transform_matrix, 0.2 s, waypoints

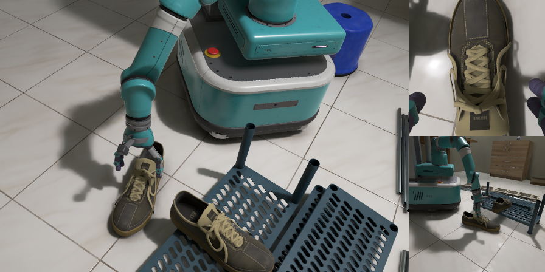R 363 -414 117, 29 -5 -96, -50 -86 -11, 92, tips 0 -54 122, 10 53 123, -10 53 123. Camera 941 -470 881, -64 24 -73, 24 96 10
matrix: 0.816 -0.499 0.291 0.363 -0.509 -0.860 -0.048 -0.414 0.274 -0.109 -0.955 0.117; gripper: 0.092; thumb: 0.000 -0.054 0.122; index: 0.010 0.053 0.123; middle: -0.010 0.053 0.123

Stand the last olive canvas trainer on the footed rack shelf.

matrix: 0.848 -0.443 0.292 0.364 -0.455 -0.890 -0.029 -0.411 0.273 -0.108 -0.956 0.057; gripper: 0.077; thumb: 0.000 -0.047 0.122; index: 0.010 0.043 0.123; middle: -0.010 0.045 0.123
